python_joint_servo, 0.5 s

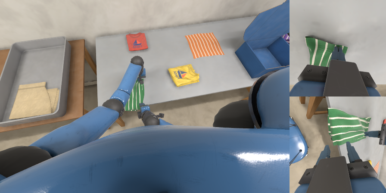R joints -53 -28 126 -26 -70 -34, 323 -42 847, 60 12 -79, 80 -4 60, 55. L joints -30 33 57 0 -86 22, 568 -70 815, 7 -4 -100, -14 -99 2, 2. Torso joints 692. Base. Camera 88 -12 1594, 39 -8 -92, -20 -98 0
right.servo_j([-0.931, -0.483, 2.191, -0.451, -1.229, -0.590])
right.gripper.move(0.055)
left.servo_j([-0.532, 0.582, 0.994, -0.005, -1.497, 0.388])
left.gripper.move(0.002)
torso.move(0.692)
base.move(0.000, 0.000, 0.000)

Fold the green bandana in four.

right.servo_j([-0.930, -0.482, 2.191, -0.450, -1.228, -0.592])
left.servo_j([-0.517, 0.604, 0.950, -0.004, -1.476, 0.373])
left.gripper.move(0.004)
